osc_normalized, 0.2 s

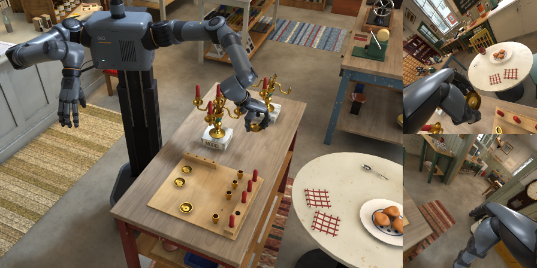R 606 -22 423, 0 0 -100, 100 0 0, 96, tips 17 -13 122, 29 106 123, 6 107 125, -18 107 121. L 514 639 336, -1 2 -100, 43 -90 -3, 45, tips 17 -13 124, 26 -74 125, 6 -74 125, -13 -42 56. Base. Camera 1640 516 1205, -77 -6 -63, -8 100 0

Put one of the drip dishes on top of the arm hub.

[0.002, 0.004, 0.001, 0.000, 0.000, 0.000, -1.00, 0.000, 0.000, 0.000, 0.000, 0.000, 0.000, 0.000, 0.000, 0.000, 0.000, 0.000, 0.000, -0.001, 0.004, -0.001, 0.001, 0.004, 0.016, 0.37, 0.000, 0.000, 0.000, 0.000, 0.000, 0.000, 0.000, 0.000, 0.000, 0.000, 0.000, 0.000, -0.135, -0.007, 0.184]
